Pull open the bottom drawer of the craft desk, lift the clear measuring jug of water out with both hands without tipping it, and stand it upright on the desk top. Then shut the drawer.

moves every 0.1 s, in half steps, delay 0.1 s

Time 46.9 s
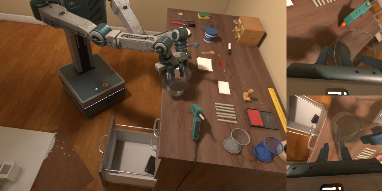C550 R548689429529595486588480543029e453655478 L569688442521576438430468437033e511701532

R494484501 L498482501e500484500
R494484501 L497484499e499484498
R494484501 L497484499e499484498
R495484503 L496484500e499484498
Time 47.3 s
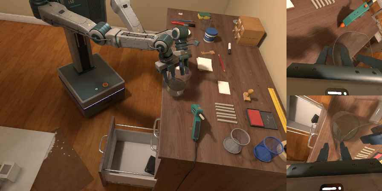C550 R548686429529595486588480543029e453653478 L569686442521576438430468437033e512699532

R495484503 L496482500e499484498
R495484503 L496482502e502484499
R494484501 L496482500e502484499
R494484501 L497482499e502484499
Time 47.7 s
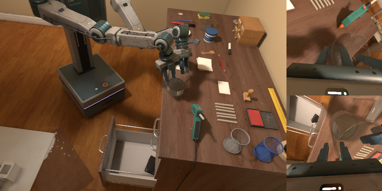C550 R548684429529595486588480543029e453651478 L569684442521576438430468437033e511697532

R496484500 L497482499e501484497
R495484503 L497484499e502486499
R495484503 L496484502e502486499
R495484503 L496484502e500486500
